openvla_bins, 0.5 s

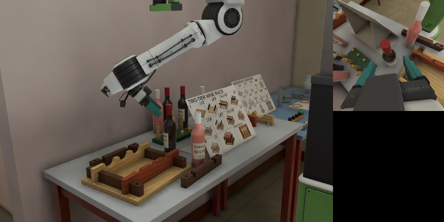R -37 -2 1493, 72 66 23, 6 27 -96, 79. Base. Camera 619, -3 -96 -27

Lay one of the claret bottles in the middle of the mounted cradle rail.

123 185 144 130 138 92 215 128 128 128
